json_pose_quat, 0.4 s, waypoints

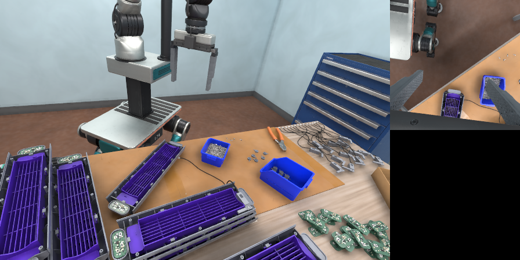R 208 422 217, 0 0 -100, 0 100 0, 128. Camera 840 688 468, -78 -28 -56, -40 91 10
{"arm": {"position": [0.208, 0.422, 0.217], "rotation": [0.000, 0.000, -1.000, 0.000], "gripper": 0.128}}

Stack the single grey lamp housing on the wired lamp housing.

{"arm": {"position": [0.228, 0.416, 0.208], "rotation": [0.001, 0.000, -1.000, -0.022], "gripper": 0.082}}
